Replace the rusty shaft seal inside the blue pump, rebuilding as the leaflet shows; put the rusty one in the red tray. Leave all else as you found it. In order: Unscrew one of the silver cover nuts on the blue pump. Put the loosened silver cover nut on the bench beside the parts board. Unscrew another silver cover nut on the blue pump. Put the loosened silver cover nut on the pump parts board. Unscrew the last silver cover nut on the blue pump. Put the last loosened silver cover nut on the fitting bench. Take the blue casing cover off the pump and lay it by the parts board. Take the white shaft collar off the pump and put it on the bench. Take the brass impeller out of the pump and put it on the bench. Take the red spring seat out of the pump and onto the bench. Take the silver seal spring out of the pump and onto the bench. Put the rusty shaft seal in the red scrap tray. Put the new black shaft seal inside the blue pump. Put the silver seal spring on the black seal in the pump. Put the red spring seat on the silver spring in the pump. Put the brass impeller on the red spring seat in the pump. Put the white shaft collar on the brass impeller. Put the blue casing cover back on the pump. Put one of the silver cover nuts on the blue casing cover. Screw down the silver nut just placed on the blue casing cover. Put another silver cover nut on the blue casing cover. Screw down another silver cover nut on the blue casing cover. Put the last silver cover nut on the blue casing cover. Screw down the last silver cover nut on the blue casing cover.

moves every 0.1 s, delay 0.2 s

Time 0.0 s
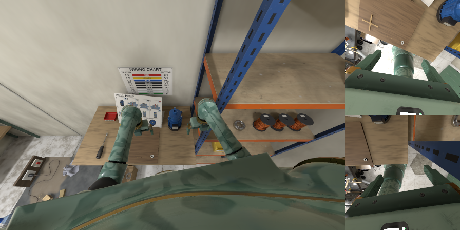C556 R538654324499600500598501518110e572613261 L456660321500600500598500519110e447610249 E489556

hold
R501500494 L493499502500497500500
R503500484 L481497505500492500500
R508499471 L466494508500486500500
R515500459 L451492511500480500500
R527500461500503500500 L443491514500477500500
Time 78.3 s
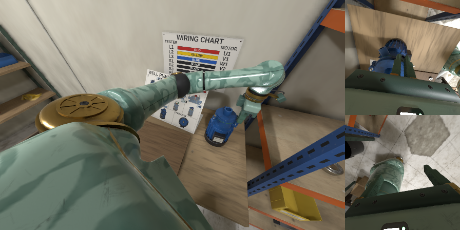C546 R582657198500600500546500411110e556599131 L577600334500600500454500411014e507559343 E555546

L498500498500558499500e500516495
L498500499500547500500
L499500499500529500486
L500499500500493500500
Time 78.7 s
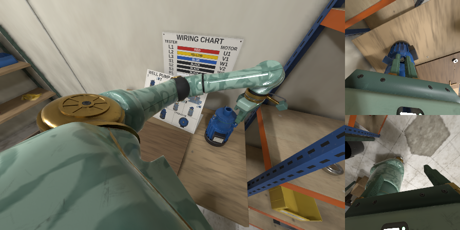C546 R582657198500600500546500411110e556599131 L577600334500600500407500464014e507564341 E555546

L501500500500459500500e500492503
L501500501500443501500
L501499501500442501500
L501500501500453500500
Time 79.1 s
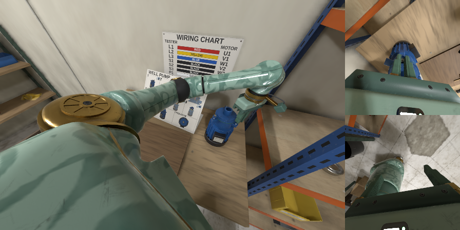C546 R582657198500600500546500411110e556599131 L577600334500600500425500434009e507561342 E555546

L501500501500471500515
L500499500500507500505e501504498
L499499498500542500500
L498500498500558500500
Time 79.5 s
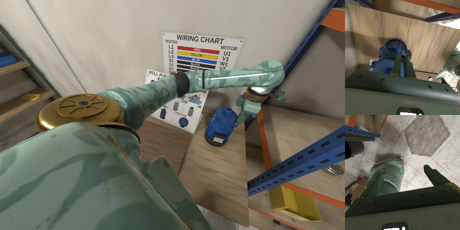C546 R582657198500600500546500411110e556599131 L578600334500600500454500411013e507559343 E555546

L498500498500557500500
L498500499500546500500e501512495
L499500499500529500486
L500500500500493500500
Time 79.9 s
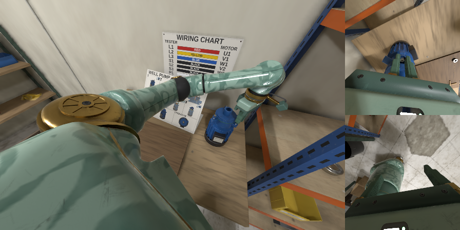C546 R582657198500600500546500411110e556599131 L577600334500600500405500470014e508564341 E555546

L501499500500459500500
L501499501500443500500e499488505
L501500501500442500500
L501500501500453500500
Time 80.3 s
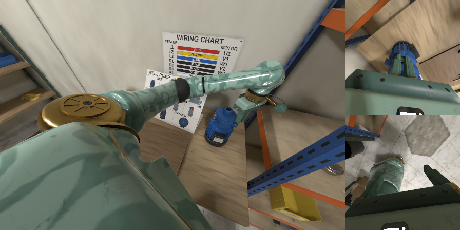C546 R582657198500600500546500411110e556599131 L577600334500600500418500443009e507561342 E555546

L500500501500472500515
L499500500500507500505
L499499499500541500500
L498499498500557500500e503514495
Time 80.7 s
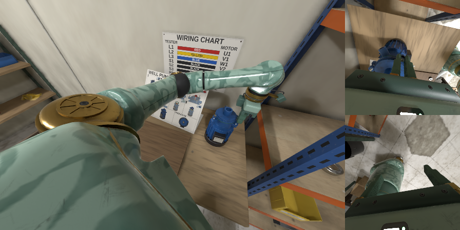C546 R582657198500600500546500411110e556599131 L577600334500600500460500409024e507559343 E555546

L498499498500558500500
L499500499500547500500
L499500500500529500486
L499500500500493500500
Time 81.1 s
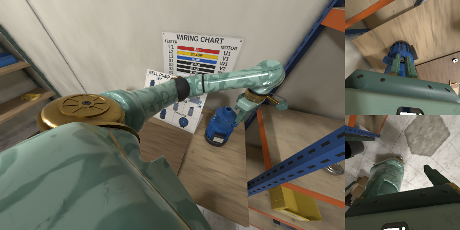C546 R582657198500600500546500411110e556599131 L577599334500600500407500464014e507564341 E555546

L501500501501458500500e499492503
L501500501501443500500
L501500502500442500500
L501500502500453501500
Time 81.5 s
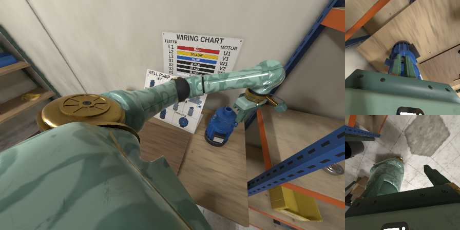C546 R582657198500600500546500411110e556599131 L577600334500600500418500443009e507561342 E555546

L500500501500467501500
L500500501500483500500
hold
hold
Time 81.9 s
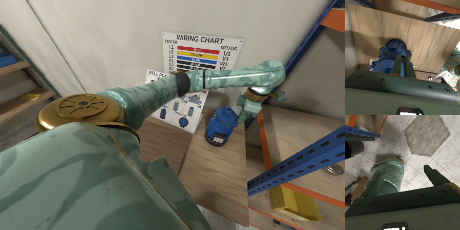C546 R582657198500600500546500411110e556599131 L578600335500600500466500406009e507557344 E555546

L499500499500525500514e501509497
L498500498500549500505
L498500498500559499500
L498499498500558499500
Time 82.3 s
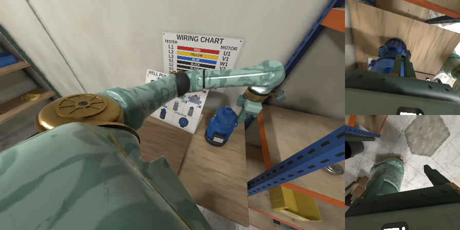C546 R582657198500600500546500411110e556599131 L577600334500600500437500422023e507560343 E555546

L498499499500547500500e502512495
L499500499500529500486
L500500500500493500500
L501500500500459500500
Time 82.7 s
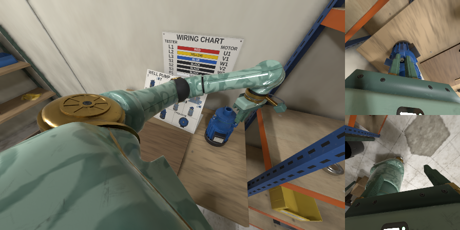C546 R582657198500600500546500411110e556599131 L577599334500600500402500479009e507565341 E555546

L502500501500443501500
L502500501500442501500e501488503
L501500501500452500500
L501500501500470500515
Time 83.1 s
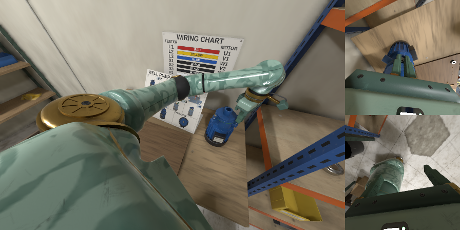C546 R582657198500600500546500411110e556599131 L577599334500600500432500427009e508559343 E555546

L500500500500507500505
L499500499500541500500
L498500498500557499500
L498499498500558499500e501515494
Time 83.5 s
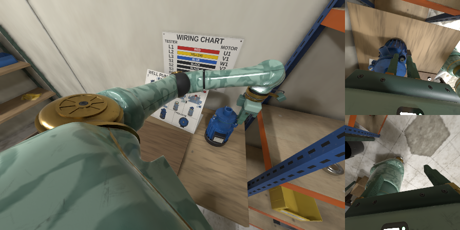C546 R582657198500600500546500411110e556599131 L577600334500600500446499416014e507560343 E555546

L498500499500547500500
L499500499500529500486
L500500500500493500500
L501500501500459500500
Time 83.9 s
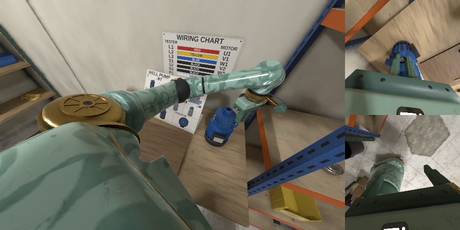C546 R582657198500600500546500411110e556599131 L577600334500600500403500475010e508564341 E555546

L501500501501443500500e499488505
L501500502500442501500
L501500502500453501500
L500500501500471500515
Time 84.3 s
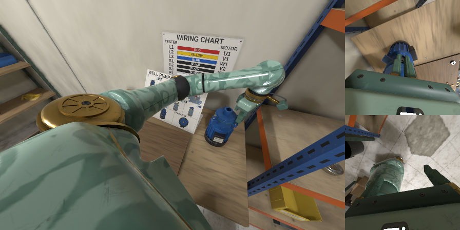C546 R582657198500600500546500411110e556599131 L577600334500600500432500427009e507560343 E555546

L500500500500507500505
L499499499500541500500e501511496
L498499498500557500500
L498500498500558499500
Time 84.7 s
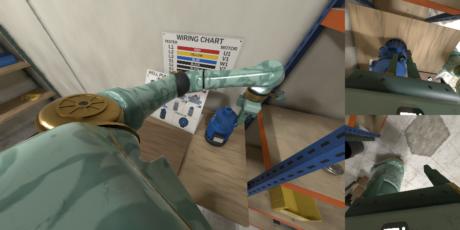C546 R582657198500600500546500411110e556599131 L577600334500600500446500416014e507560343 E555546

L498500498500547499500
L499500499500529500486
L500499500500493500500e501500500
L501499501500459500500
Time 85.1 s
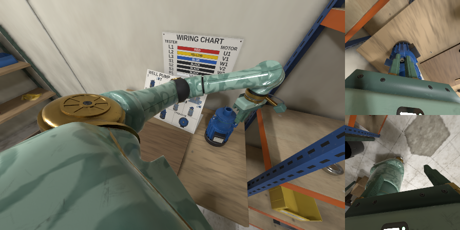C546 R582657198500600500546500411110e556599131 L577600334500600500403500476010e507564341 E555546

L502499502500443501500
L501499502500442501500
L501499502501452500500e499491503
L500499501501470500514
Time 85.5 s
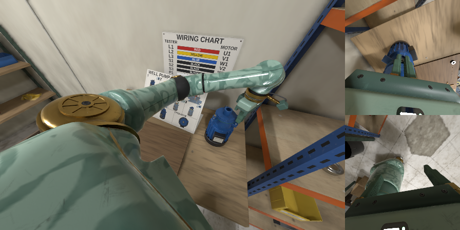C546 R582657198500600500546500411110e556599131 L577600334500600499432499427009e507559343 E555546

L500499500500507500505
L499499499500541500500
L498500498500558500500
L498500498500558500500e500514495
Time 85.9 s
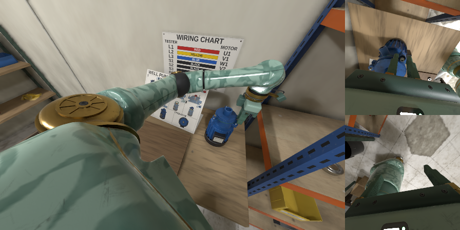C546 R582657198500600500546500411110e556599131 L577599334500600500446500416014e507560343 E555546

L498500499500547500500
L499500499500529500486
L500500500500492500500
L501500501500459500500e499492503
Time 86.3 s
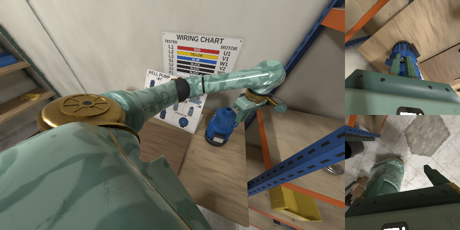C546 R582657198500600500546500411110e556599131 L577599334500600500402500479009e508564341 E555546

L502500501500443500500
L502500502500442500500
L501500502500453501500
L501500501500471501515
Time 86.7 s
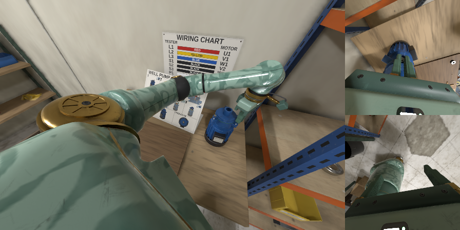C546 R582657198500600500546500411110e556599131 L578600334500600500440500420009e507559343 E555546

L500500500500507500505e500504499
L499500499500541499500
L498499498500557499500
L498499498500558500500e502514494
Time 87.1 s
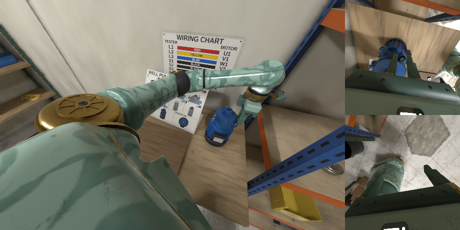C546 R582657198500600500546500411110e556599131 L577600334500600499437499422014e507560343 E555546

L498500498500548500500
L499500499500529500486
L500499501501493500500
L501500501501459500500
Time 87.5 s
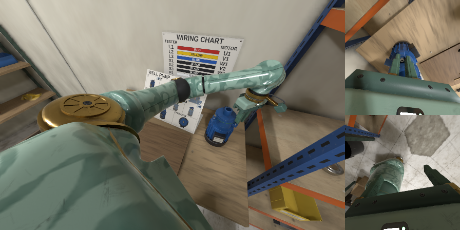C546 R582657198500600500546500411110e556599131 L577599334500600499402500478009e508564341 E555546

L501500502501443500500
L501500502500442500500e499489504
L501500502500452500500
L500500502500470500514
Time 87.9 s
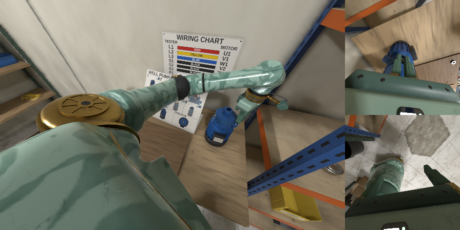C546 R582657198500600500546500411110e556599131 L577600334500600500432500427009e507559343 E555546

L499500500500507500505
L499499498500541500500
L498499498500558500500
L498499498500558500500e502515494
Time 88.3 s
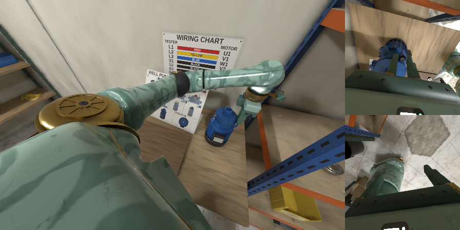C546 R582657198500600500546500411110e556599131 L577600334500600500437500422014e507559343 E555546

L498500498500547500500
L499500499500529500486
L500500500500493500500
L501500501500459500500
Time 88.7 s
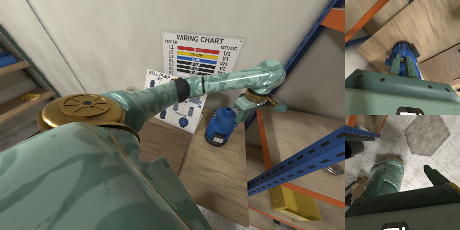C546 R582657198500600500546500411110e556599131 L577599334500600500402500479009e507564341 E555546

L502500502500443500500e499488505
L501500502500442500500
L501500502500452501500
L500500502500467501500
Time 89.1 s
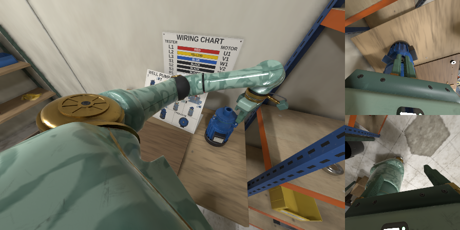C546 R582657198500600500546500411110e556599131 L577599334500600500432500427009e507559343 E555546

L500498501500482500500
L500497500
hold
hold
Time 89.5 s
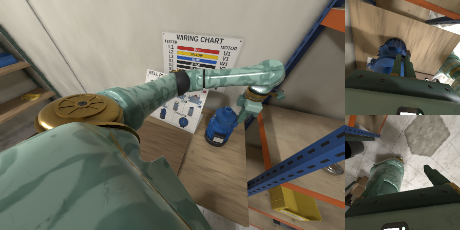C546 R582657198500600500546500411110e556599131 L578599334500600499468500405009e507556344 E555546

hold
L500493500
L497485500
L485476501
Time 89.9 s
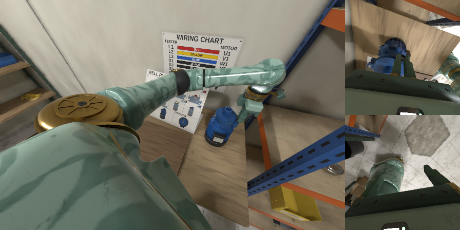C546 R582657198500600500546500411110e556599131 L578598334500600500468500405009e507556344 E555546

L470472503
L453482505
L442498505e448501520
L438513505e444511515
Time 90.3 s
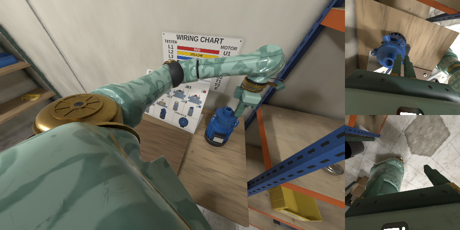C546 R582657198500600500546500411110e556599131 L563589336501600500468501405009e496550351 E555546

L440523505
L449536504
L458547503
L463553503
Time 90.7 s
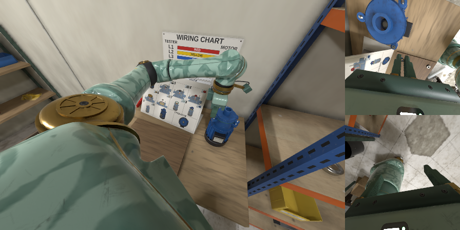C546 R582657198500600500546500411110e556599131 L542598338501600500468500405009e473556355 E555546

L464554503
L465553503
L466552502
L470551502
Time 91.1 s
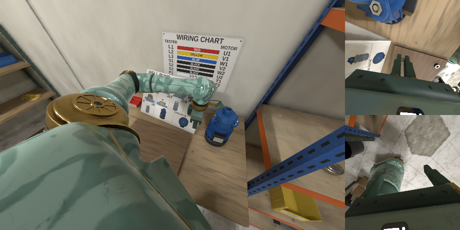C546 R582657198500600500546500411110e556599131 L526621340500600500468500405009e456563353 E555546

L476549502
L486541501
L495531500
L499519500
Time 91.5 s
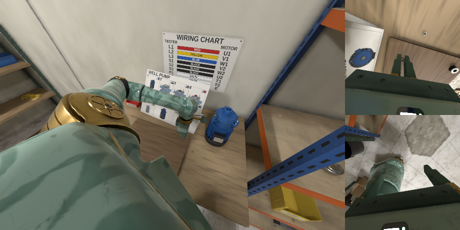C546 R582657198500600500546500411110e556599131 L517642341500600499468499405009e448568349 E555546

L500509500
L500503500
hold
hold
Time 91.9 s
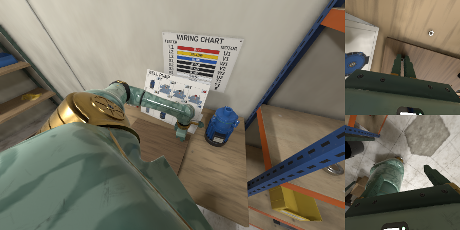C546 R582657198500600500546500411110e556599131 L516647341500600500468500405009e448570349 E555546

L500500499
L500499499500500500514
L500498499500500500510
hold
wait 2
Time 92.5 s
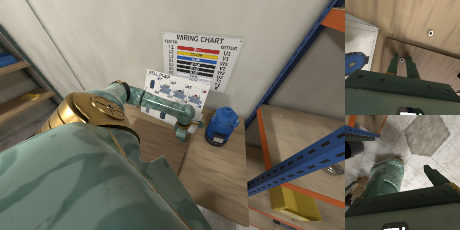C546 R582657198500600500546500411110e556599131 L516647340500600500468500405019e448570349 E555546

hold
L499492500
L500482500
L503469500500499500500
L508460500500498500500
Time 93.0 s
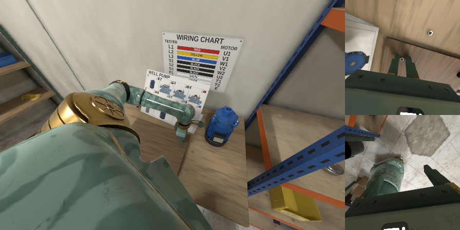C546 R582657198500600500546500411110e556599131 L516643340500600500468500405019e447568349 E555546

L517455502500494500500
L527453503499489501500
L532452503499486501500
L534453503500486500500
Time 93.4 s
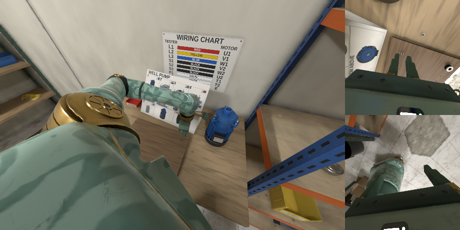C546 R582657198500600500546500411110e556599131 L523625341500600500476500403019e452564352 E555546

L534454502500487500500
L534454502500487500500
L535456503500486501500
L535459504500486501500
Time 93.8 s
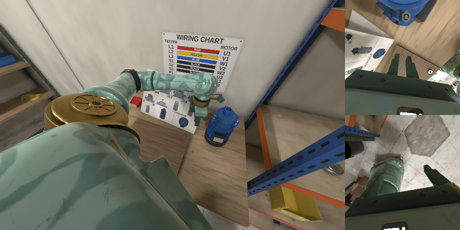C546 R582657198500600500546500411110e556599131 L538605342500600500497500400019e467558355 E555546

L531470503500487500500
L524483502501490499500
L513493501501495500500
L504498500
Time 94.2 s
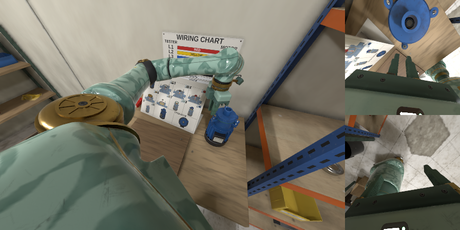C546 R582657198500600500546500411110e556599131 L550592343500600499514499401019e481551355 E555546

hold
L499500500500500499500
L500500500
hold
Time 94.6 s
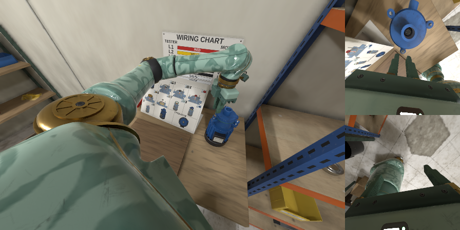C546 R582657198500600500546500411110e556599131 L552591343500600500517500401019e482550355 E555546

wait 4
L499500500
hold
hold
hold
L499505500500504500500
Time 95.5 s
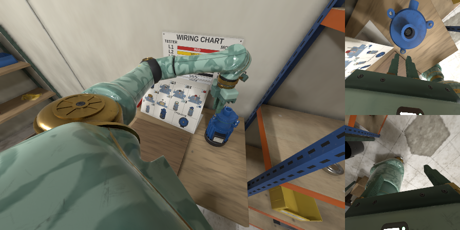C546 R582657198500600500546500411110e556599131 L552592343500600500517500401019e482551355 E555546

L499510499500507500500
L499516499500506500500
L500519499500503500500
L500516500
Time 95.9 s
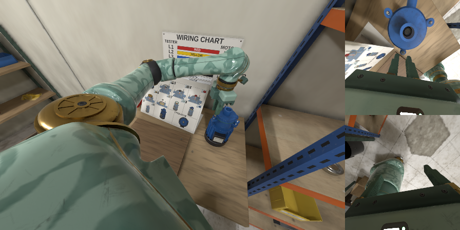C546 R582657198500600500546500411110e556599131 L552596343500600500510500400019e481554354 E555546

L500509500
hold
L500500499500500500481
hold
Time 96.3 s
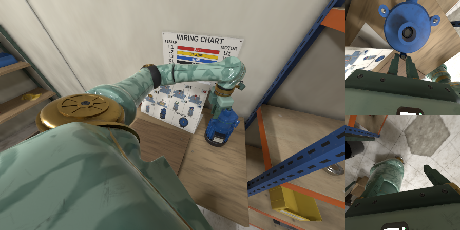C546 R582657198500600500546500411110e556599131 L552601343500600500509500400019e481556354 E555546

hold
hold
hold
hold
L500499499500477500500
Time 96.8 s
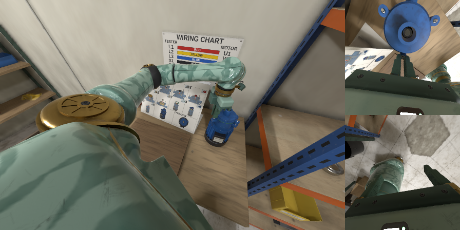C546 R582657198500600500546500411110e556599131 L552601343500600500509500400009e481556354 E555546

L500499498500456500500e500494501
L500500498500457500500
L500500499500473500514
L499500500500507500505
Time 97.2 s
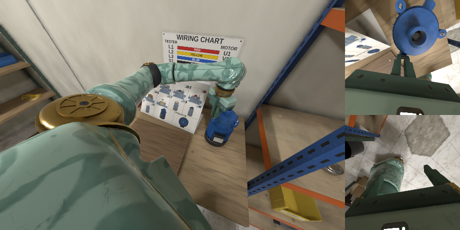C546 R582657198500600500546500411110e556599131 L552601343500600500553500415009e481554354 E555546

L499499501499541500500
L499499502499557500500
L500500502500558499500
L500500502500546499500e501513497
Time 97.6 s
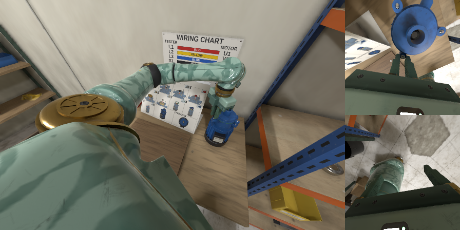C546 R582657198500600500546500411110e556599131 L552600343500600499513500401014e481556354 E555546

L500500501500529500486
L499500499500493500500
L499500498501459501500
L500500497500442501500
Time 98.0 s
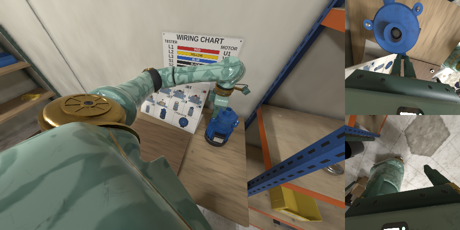C546 R582657198500600500546500411110e556599131 L552600344500600499477500403009e481559353 E555546

L500500498500442500500
L500500498500453500500e501494501
L500500499500471500515
L499500500500507500505
